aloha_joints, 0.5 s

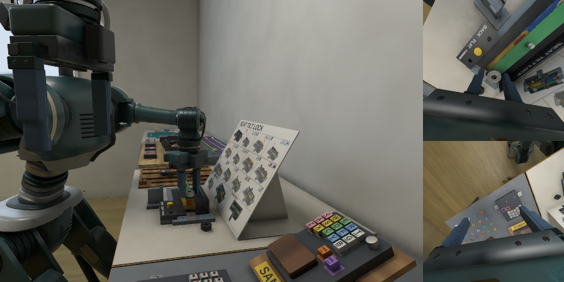R joints 10 121 3 102 123 -96 12, 334 -448 297, 0 0 -100, 0 100 0, 110. L joints 82 16 -85 103 84 -94 47, 388 -5 74, 0 -1 -100, 64 76 -1, 40. Torso joints 344. Base. Camera 519 -736 332, -9 99 -15, 100 9 1
[1.439, 0.277, -1.483, 1.803, 1.459, -1.638, 0.816, 0.36, 0.183, 2.111, 0.054, 1.787, 2.149, -1.684, 0.214, 1.00, 0.344, 0.000, 0.000, 0.000]

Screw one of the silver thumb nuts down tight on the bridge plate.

[1.439, 0.277, -1.484, 1.803, 1.459, -1.638, 0.816, 0.00, 0.184, 2.111, 0.053, 1.787, 2.148, -1.684, 0.213, 1.00, 0.344, 0.000, 0.000, 0.000]
